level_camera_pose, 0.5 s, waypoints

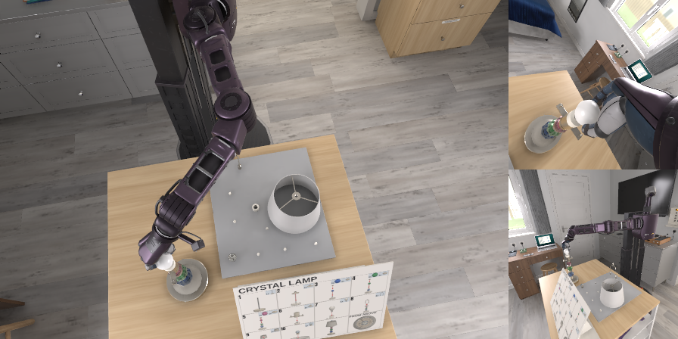R -253 923 188, 0 100 0, -80 0 -60, 24, tips 8 14 104, 13 64 105, 5 36 55, -8 33 50, -18 34 45. Base. Camera 1248, -3 91 42, 100 3 0
R437731297500600500420500440024t500500500i500500500m500500500r500500500l500500500 B500500500

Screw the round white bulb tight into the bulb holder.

R437731297500600500418500443031t503496500i499506500m500500503r500500501l500500501
